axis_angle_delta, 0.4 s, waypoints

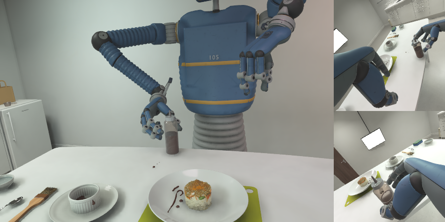R 597 -147 102, 47 71 -52, 84 -55 1, 80, tips 26 22 198, 41 128 200, 11 128 200, -18 65 105. L 586 212 286, 0 0 -100, -73 68 0, 41, tips 26 -28 198, 27 -121 200, 11 -70 119, -18 -64 106. Camera 1528 185 447, -91 -33 -25, -32 95 -7

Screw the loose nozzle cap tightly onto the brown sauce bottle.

right position: -1.6 -2.4 1.8; gripper: 9.2; thumb: 0.0 -0.6 0.0; index: 0.0 0.6 0.0; middle: 0.0 0.6 0.0; ring: 0.0 0.0 0.1
left position: 0.0 0.0 0.0; thumb: 0.0 0.0 0.0; index: 0.0 0.1 0.0; middle: 0.0 0.0 0.0; ring: 0.0 0.0 -0.1
